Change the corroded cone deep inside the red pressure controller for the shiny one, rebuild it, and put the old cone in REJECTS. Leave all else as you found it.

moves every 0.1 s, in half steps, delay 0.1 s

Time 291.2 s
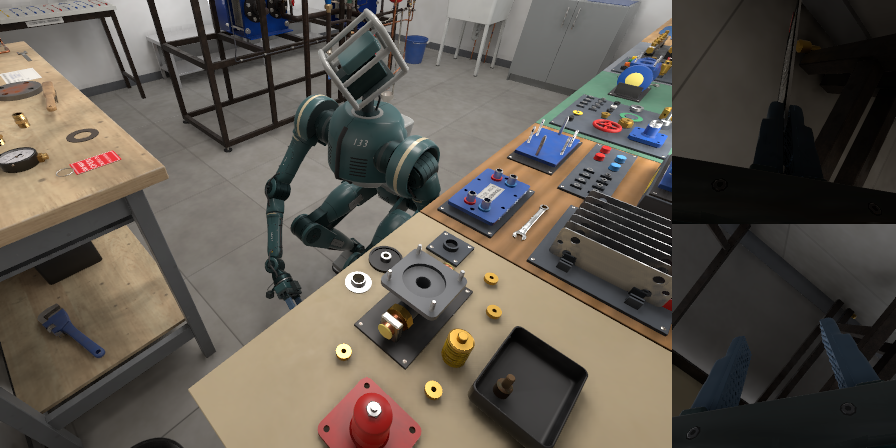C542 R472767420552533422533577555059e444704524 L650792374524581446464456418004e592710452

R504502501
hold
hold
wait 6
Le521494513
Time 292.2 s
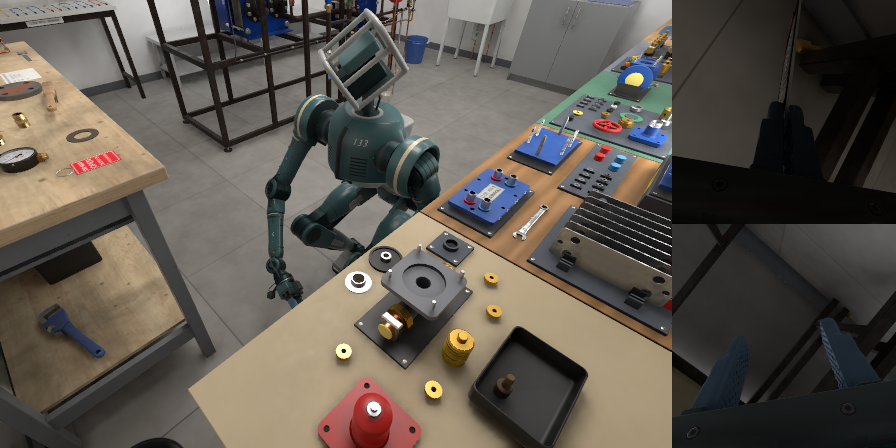C542 R473767420553534422531578555059e444704524 L650792374524581446464456418004e592710452

Le536486518
Le540482518
Le540482514
R500500500 L498500499e539480511
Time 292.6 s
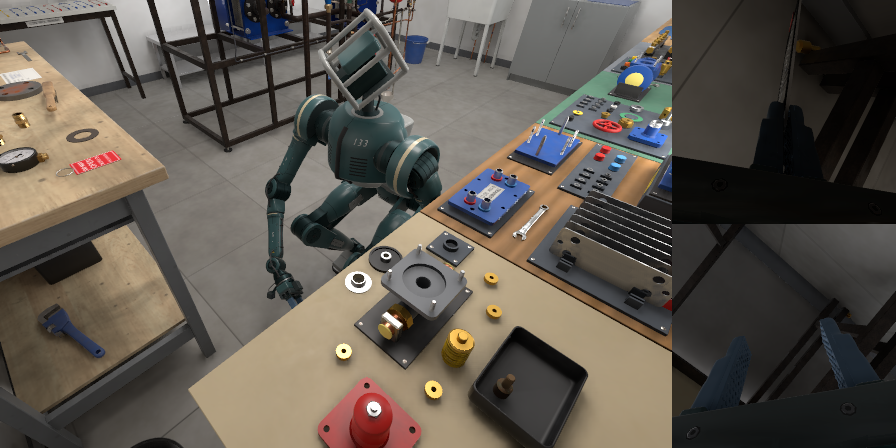C542 R473767420553534422531578555059e444704524 L650792374524581446464456418004e598708454

Le538478507
Le537476504
Le536476501
Le534476496
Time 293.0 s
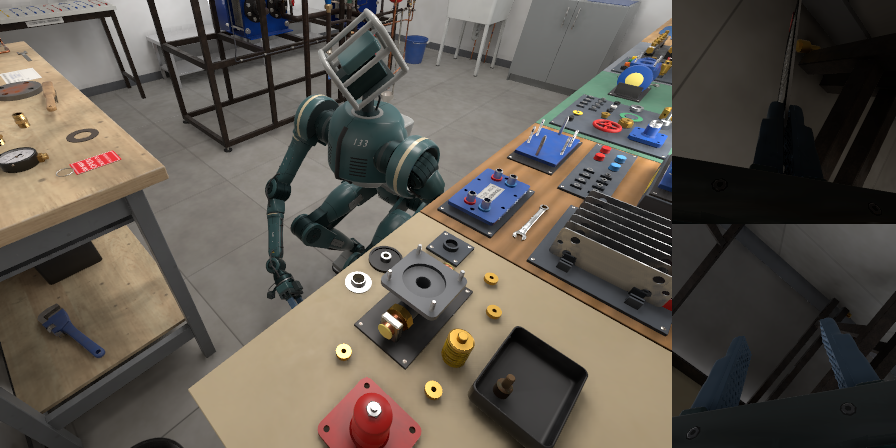C542 R473767420553534422531578555059e444704524 L650792374524581446464456418004e608702456

L500498504501502498500e528478500
L503494519500502496500e516490524
L504486534497504492500e503502551
L503474551494504489500e492506579
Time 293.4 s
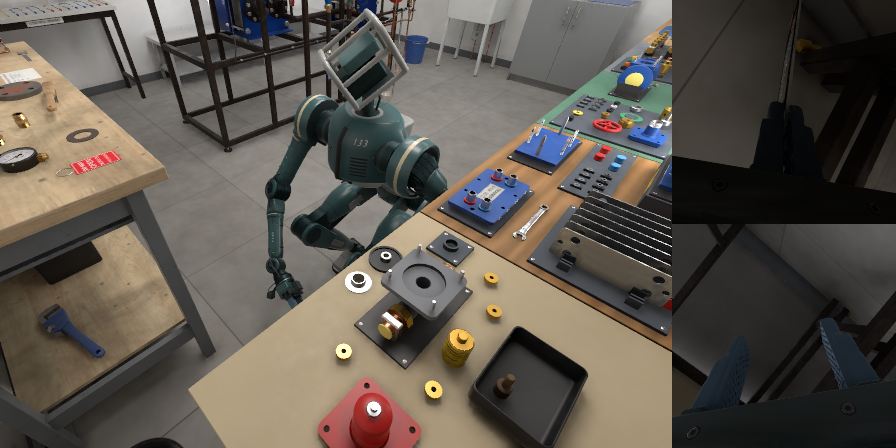C542 R473767420553534422531578555059e444704524 L650791375525581446463457418004e611699457

L503464562493506484500e486504594
L504458566496506483500
L501452563495506485500
L499448558495504485500e481488587
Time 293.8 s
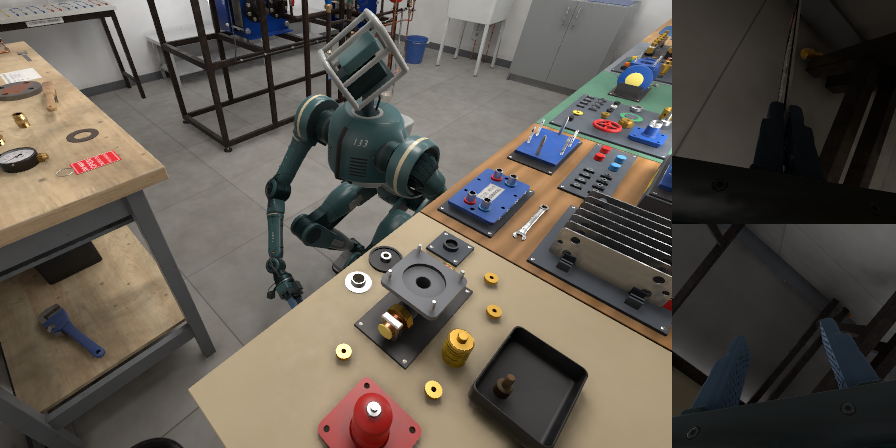C542 R473767420553534422531578555059e444704524 L650785387530576443455458421004e609700475

L496450554494504487500
L495458541496504490500
L496470526
L497486512499502497500e500492517
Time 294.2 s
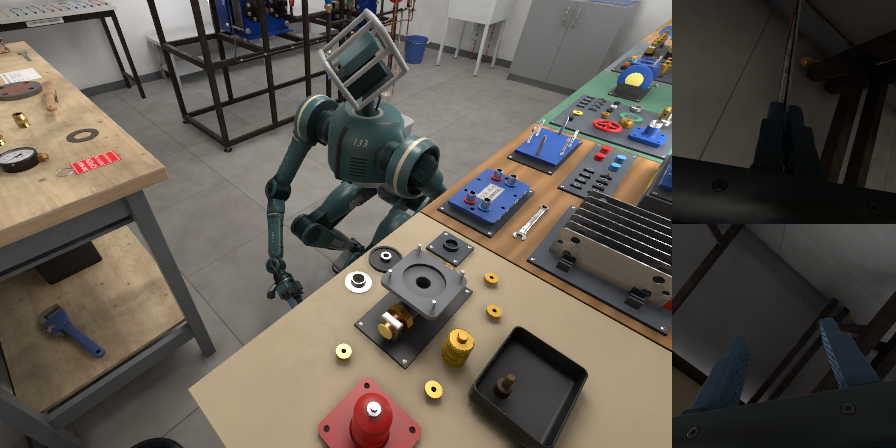C542 R473767420553534422531578555059e444704524 L650775399535571439449460424004e605697491

Le502496505
hold
hold
hold
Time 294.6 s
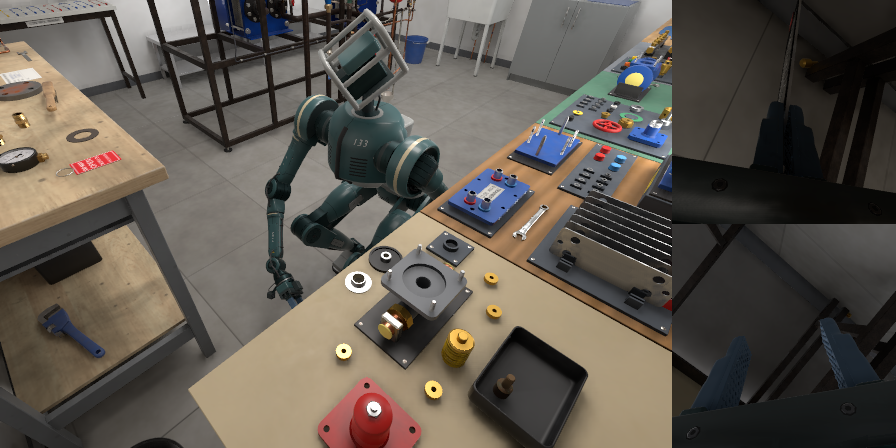C542 R473767420553534422531578555059e444704524 L649773400535571439448460424004e605696494

L502508484490484513500
L506516468483468528500
L509520461479460537500
L511520461478458539500
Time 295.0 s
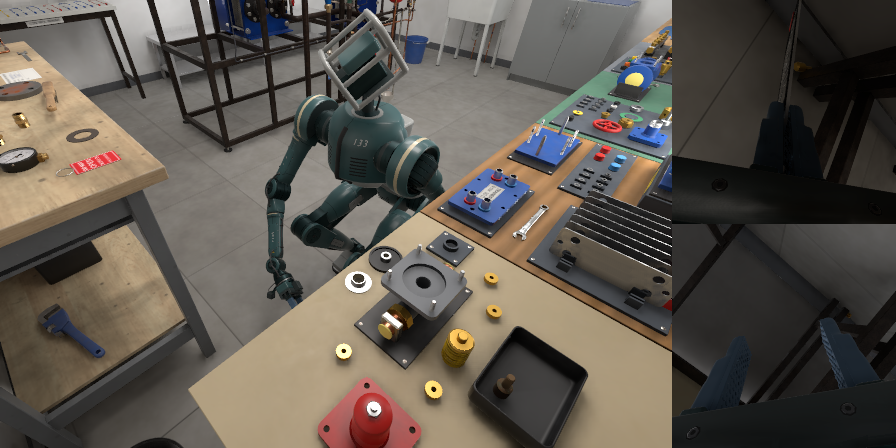C542 R473767420553534422531578555059e444704524 L650775396535571438466448421004e603699490

L509518461478458539500
L510520459478458539500
L509520461478458539500
L509520461478460539500
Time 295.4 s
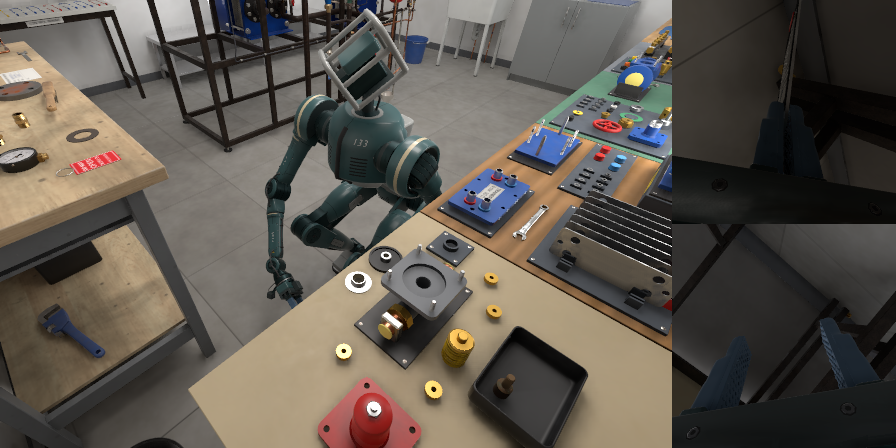C542 R473767420553534422531578555059e444704524 L652779387533571438507432427004e601705480

L509520461478458539500
L511518461478458539500
L508518462481462538500
L510516465483466532500e505500450
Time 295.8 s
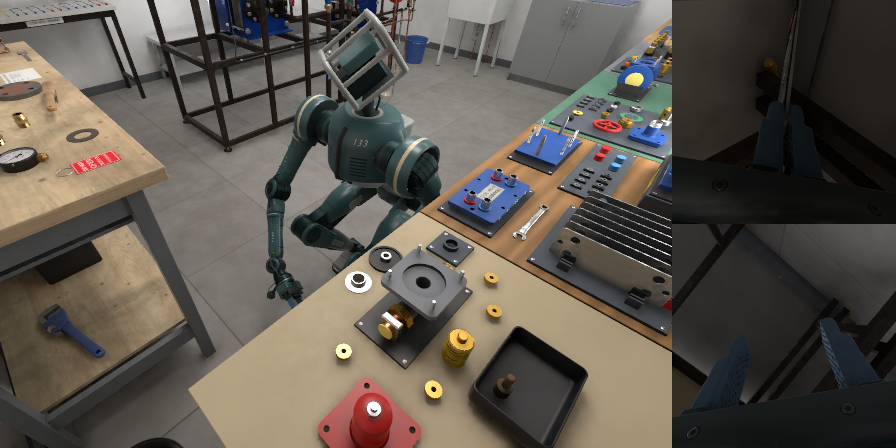C542 R473767420553534422531578555059e444704524 L654784379532570436547430446004e598708468

L506510479490478520500e504498469
hold
hold
hold
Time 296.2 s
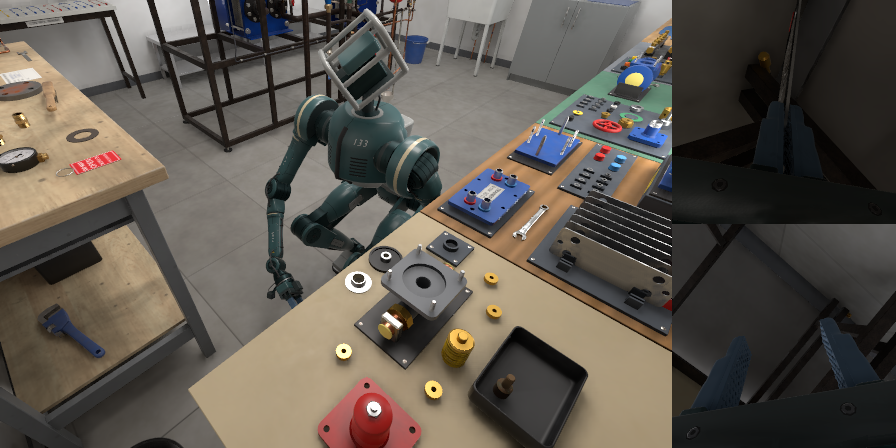C542 R473767420553534422531578555059e444704524 L655786376532570436561434457004e599708461

hold
Le487506495
Le475512488
Le466516482
Le467516480
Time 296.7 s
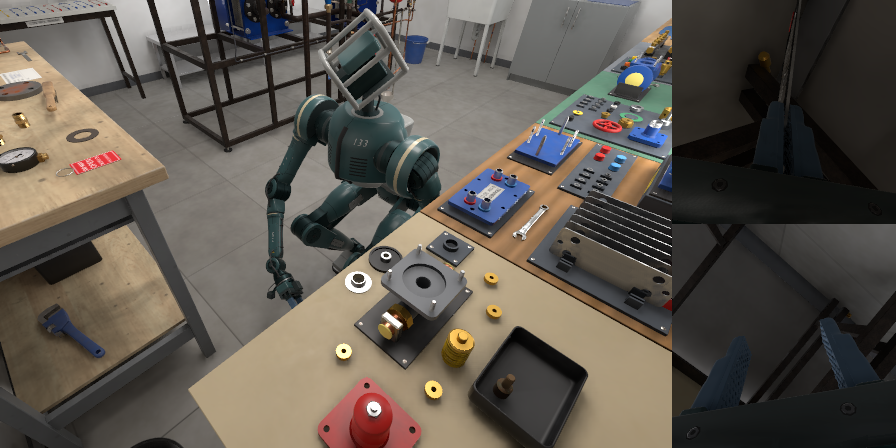C542 R473767420553534422531578555059e444704524 L655786376532570436561434457004e596709460

Le468514479
Le470512477
hold
hold
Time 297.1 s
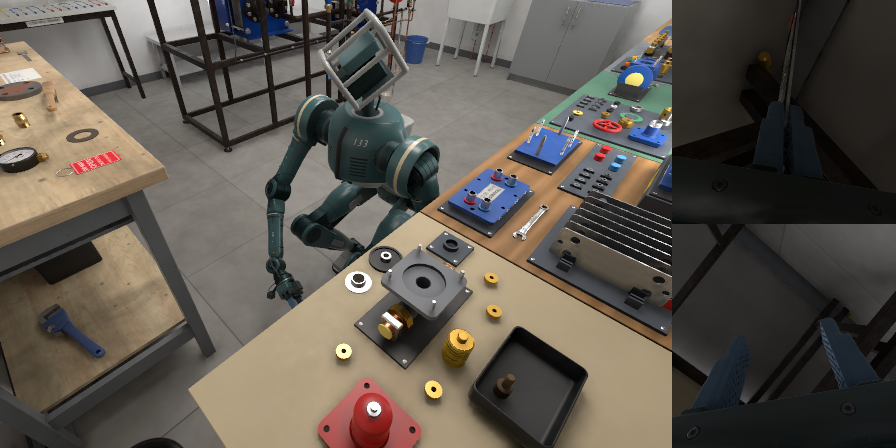C542 R473767420553534422531578555059e444704524 L655786376532570436561434457004e589712456

hold
L498500495494496504500
L494502487490492509500
L491504479484486513500
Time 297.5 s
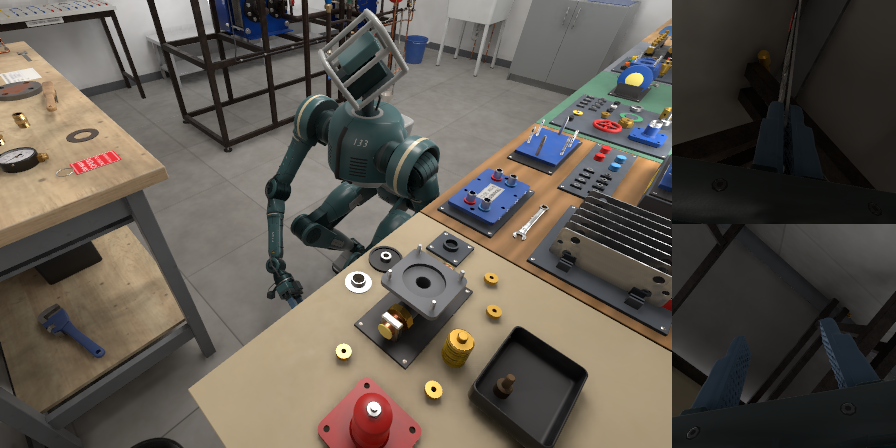C542 R473767420553534422531578555059e444704524 L655786375531570435563434459004e589712455

L489506474481480516500
L486508475478478517500
L486506475478478517500
L485508477480476518500
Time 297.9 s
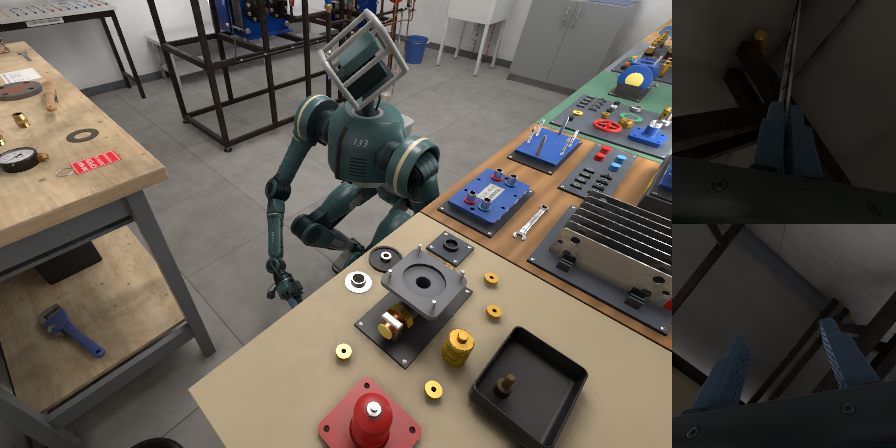C542 R473767420553534422531578555059e444704524 L652787370533564431575437478004e587712451

L483510478482476519500
L480514479484476519500
L480514481484476519500
L481510484487482516500
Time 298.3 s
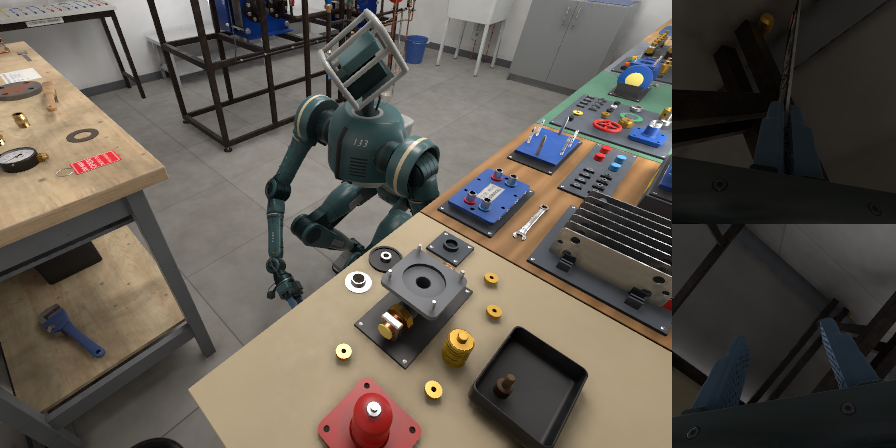C542 R473767420553534422531578555059e444704524 L649790366537560429585447500004e584712446

L487508489491486512500
L502510490498494510500
L510514491503500508500
L516512491506504507500
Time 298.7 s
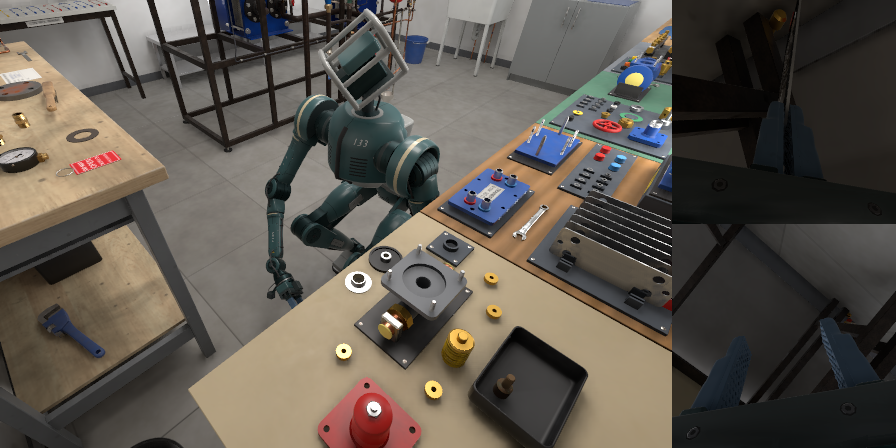C542 R473767420553534422531578555059e444704524 L647792363537560429589455509004e583711441

L510512491508502507500
hold
L503502499
L502500501500502500500
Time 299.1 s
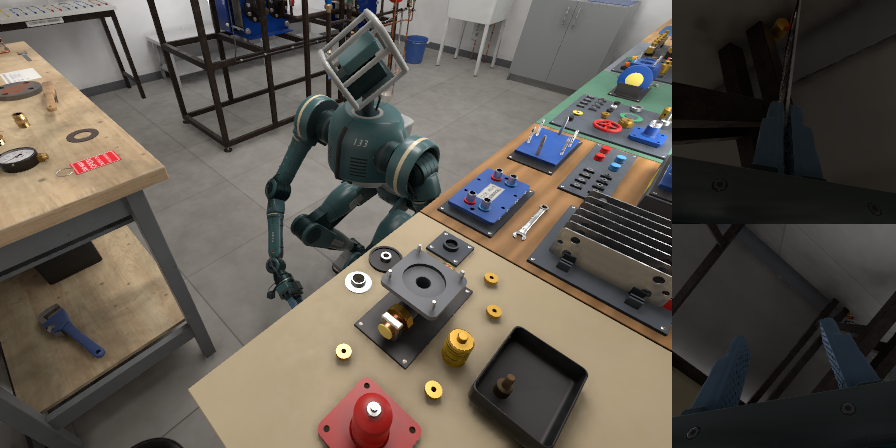C542 R473767420553534422531578555059e444704524 L649794362534564432591458506004e590707436

hold
hold
L498496495498500499500
L497494492
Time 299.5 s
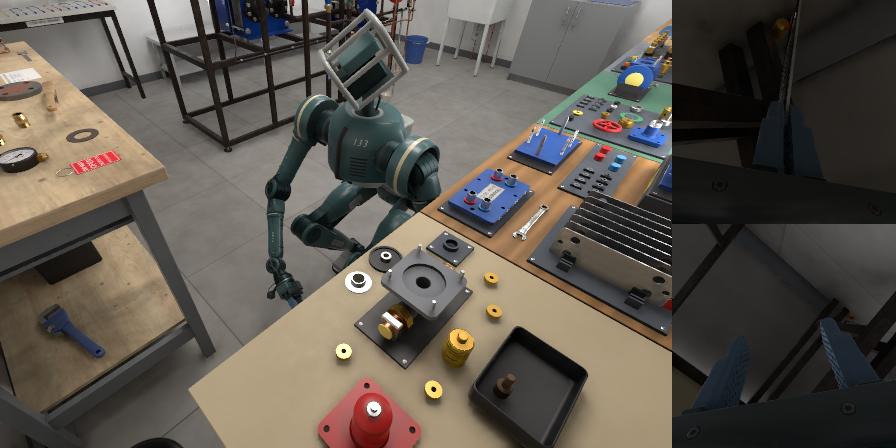C542 R473767420553534422531578555059e444704524 L649794362534565431591459505004e591706435

L494498500498500499500
L492502510496500499500
L490504513
L491502512498500499500
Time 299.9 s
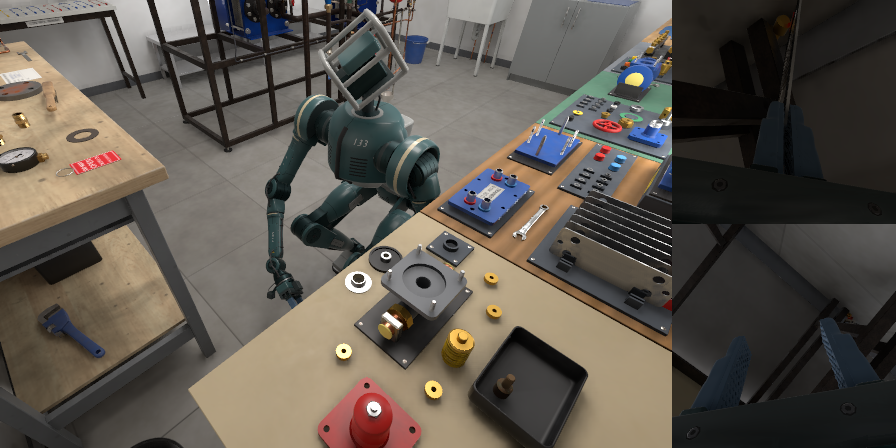C542 R473767420553534422531578555059e444704524 L648794362534563430590458506004e589708437

L491502512499500497500
L493504512
L495502507
L499500504
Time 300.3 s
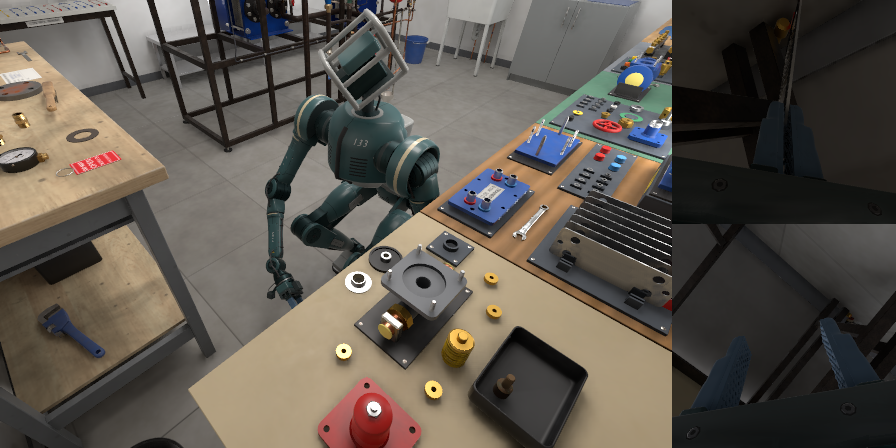C542 R473767420553534422531578555059e444704524 L647795364535562430590457507004e586710440

hold
L500500500
hold
L502498494
L506496490501500503500
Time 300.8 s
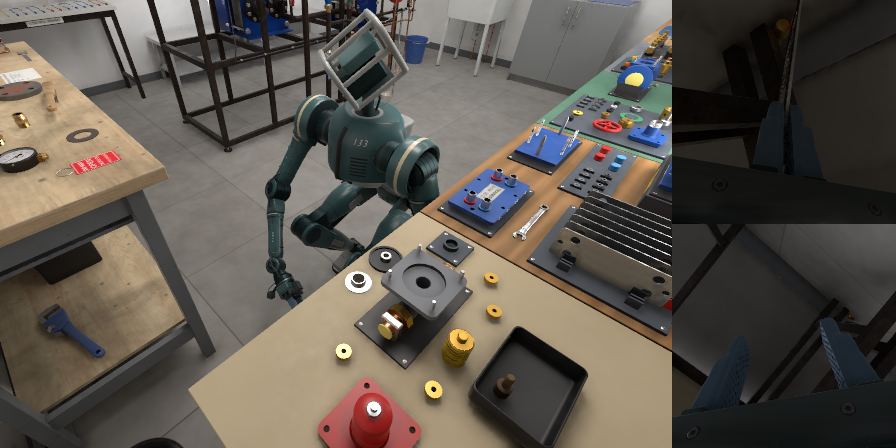C542 R473767420553534422531578555059e444704524 L646795365535562430590457507004e585710440

L502498494499500502500
L494500504
L487502510
L489502511498500499500
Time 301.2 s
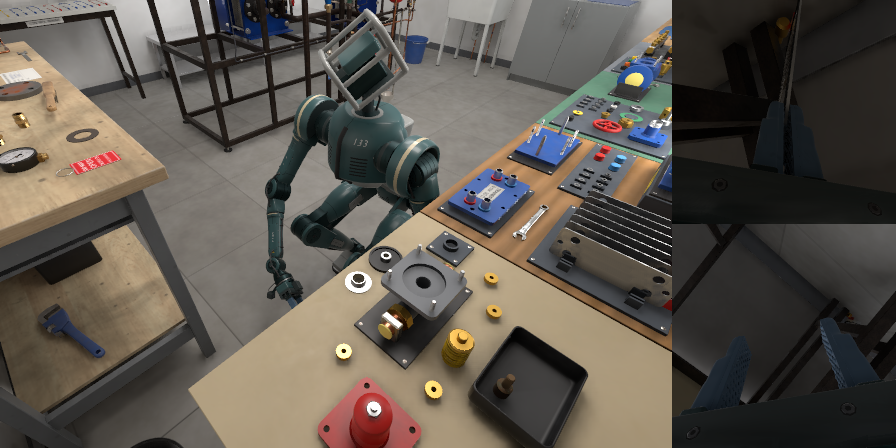C542 R473767420553534422531578555059e444704524 L646794364535562430590457507004e586710440

L489504511e481508505
L490502509498500499500e481508505
L488502508
L487502510498502499500
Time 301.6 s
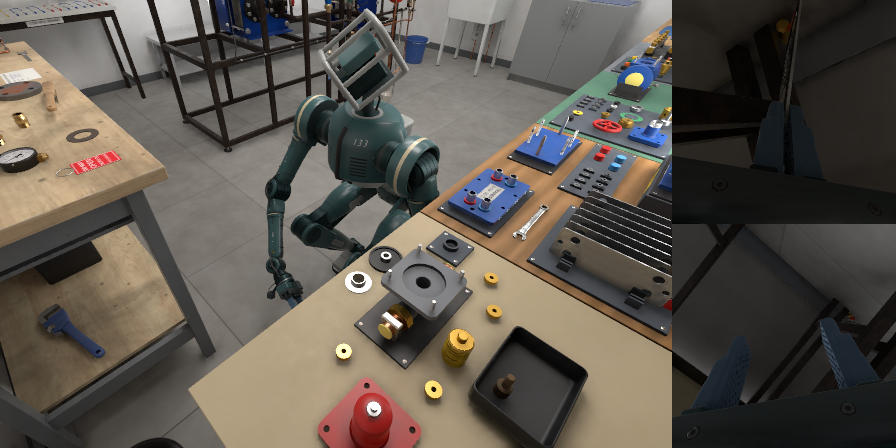C542 R473767420553534422531578555059e444704524 L644795366536561429590456508004e582712442

hold
hold
hold
hold
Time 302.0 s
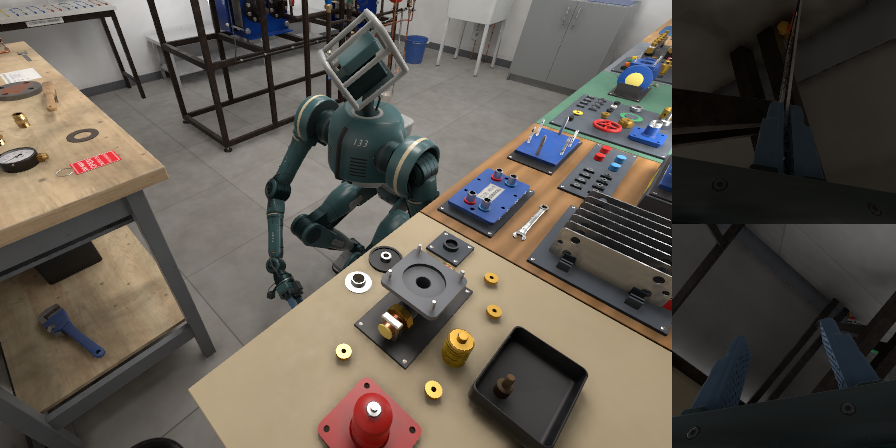C542 R473767420553534422531578555059e444704524 L643795367536561429590456508004e580713444

hold
L501494503499500497500
L501488503497500497500
L503486503495500496500
